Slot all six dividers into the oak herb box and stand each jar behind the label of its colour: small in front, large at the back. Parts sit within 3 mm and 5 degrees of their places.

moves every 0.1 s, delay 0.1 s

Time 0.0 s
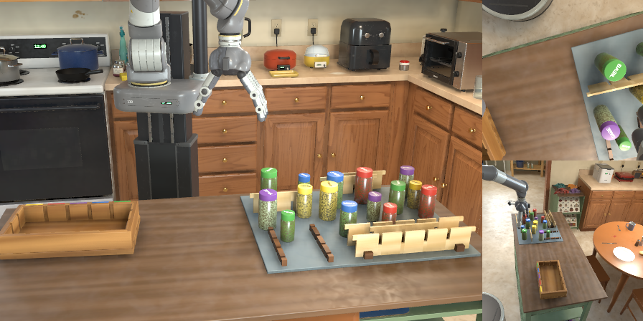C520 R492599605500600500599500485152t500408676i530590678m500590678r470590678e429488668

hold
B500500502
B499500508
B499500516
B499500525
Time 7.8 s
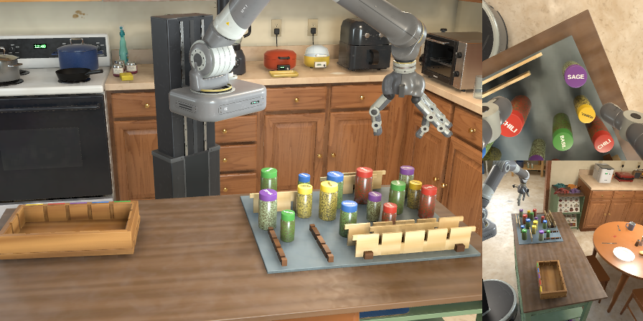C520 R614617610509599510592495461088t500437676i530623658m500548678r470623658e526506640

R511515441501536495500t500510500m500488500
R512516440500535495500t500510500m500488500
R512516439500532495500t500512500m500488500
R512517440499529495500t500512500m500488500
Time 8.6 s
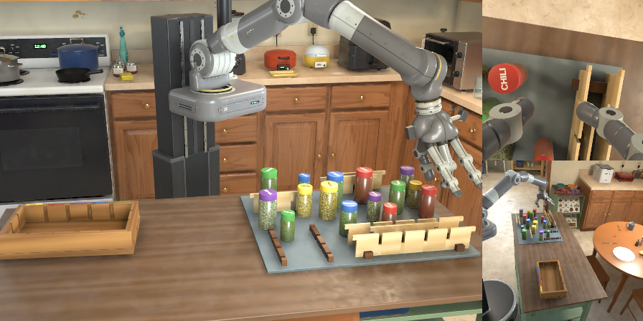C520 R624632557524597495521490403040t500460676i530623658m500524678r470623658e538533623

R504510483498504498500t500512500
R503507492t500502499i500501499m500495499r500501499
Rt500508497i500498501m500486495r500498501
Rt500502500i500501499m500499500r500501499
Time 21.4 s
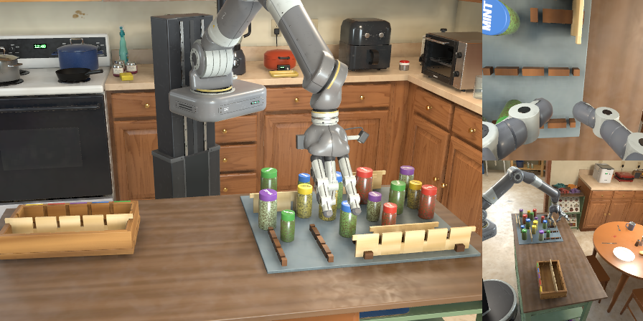C520 R552632529503599489515489402020t500477676i530624657m500521678r470624657e511516617

R550502493499500501500
R537503495
R525503497
R514504498
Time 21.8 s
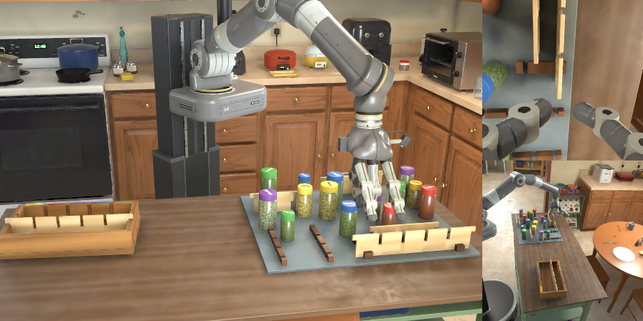C520 R572633526501599489515489402020t500477676i530624657m500521678r470624657e523529614

R506503499
hold
R500500500
hold
hold
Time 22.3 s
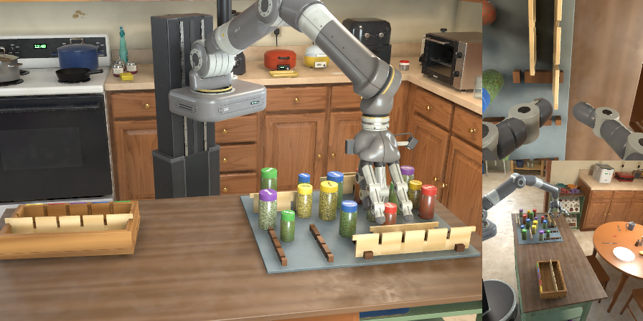C520 R575634526502599489515488402020t500477676i530624657m500521678r470624657e525531614

R500507500
R500515500
R499525500
R499530499
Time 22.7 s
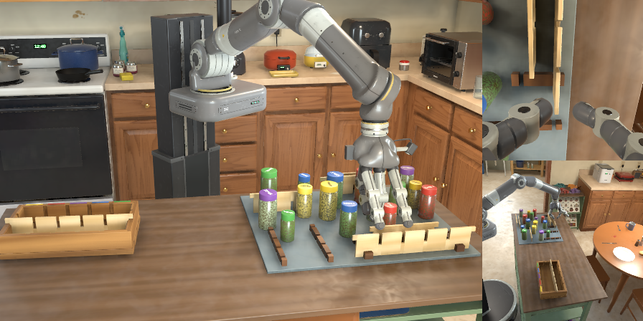C520 R575638526502599489515489402020t500477676i530624657m500521678r470624657e526533613

R499530500
R500526500500499500500
R500518500
R500511500
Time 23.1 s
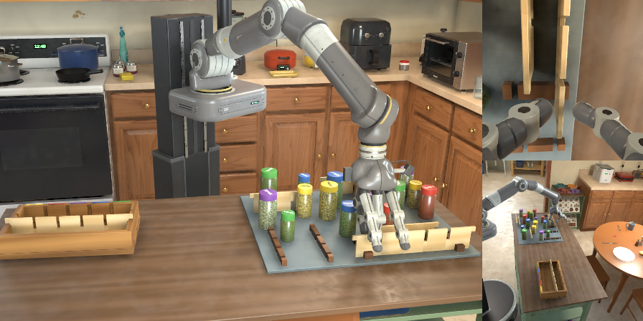C520 R574651526501599489516489402020t500477676i530624657m500521678r470624657e527539610

R500505500
hold
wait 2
Rt500505500m500495500
hold
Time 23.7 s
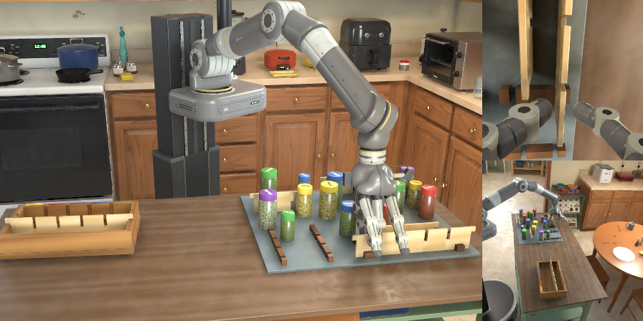C520 R574653526502599489516489402020t500478676i530624657m500521678r470624657e528541610

Rt500505500
Rt500505500m500495500
Rt500505500m500495500
Rt500505500m500495500
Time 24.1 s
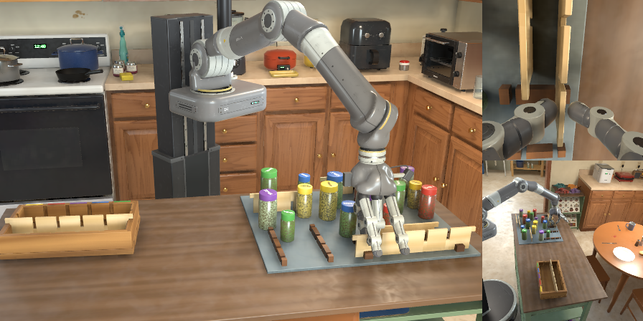C520 R574653526502599489516489402008t500483676i530624657m500515678r470624657e528541610

Rt500505500m500495500
Rt500503499m500495498
Rt500510495i500497503m500483492r500495504
Rt500518490i500493506m500472484r500493506
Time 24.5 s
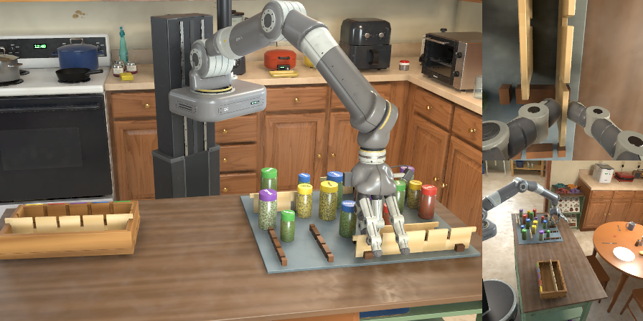C520 R574653526502599489516489402002t500486676i530624657m500512678r470624657e528541610

R500495500t500520489i500493506m500469482r500492506
R500486500t500520490i500492506m500469483r500492506
R497475501i500492506r500492506
R492464502i500492506r500492505
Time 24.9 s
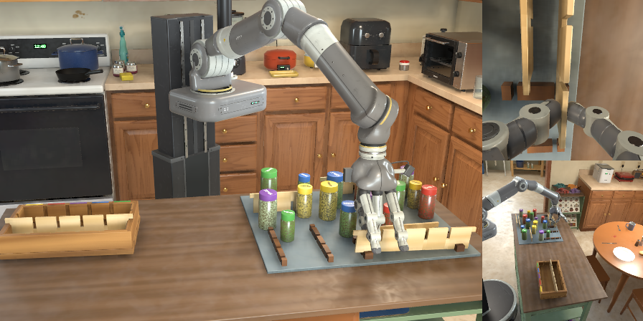C520 R574649526502599489516489402000t500488675i530616665m500511677r470615665e527539610

R479460503i500492505r500492505
R461464505i500492505r500492505
R447472507r500492505
R440480508501501499500i500494504r500492505
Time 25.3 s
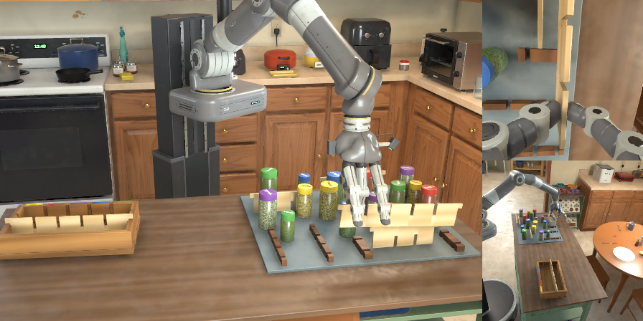C520 R562633528502599488516488402000t500488675i530606671m500511677r470605671e521525615

R436487509i500495503r500492504
R435492509
R435496509501501500500i500499500r500496502
R435498509
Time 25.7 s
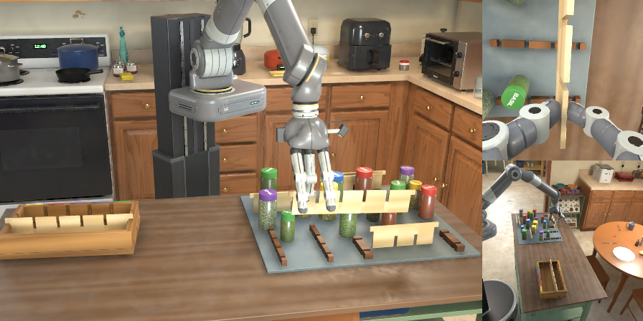C520 R533628531503599488515488402000t500488675i530601674m500511677r470597675e506510620

R435499509501501499500i500499500r500498501
R434499509i500497501
R434499510501501499500
R435499510i500496502
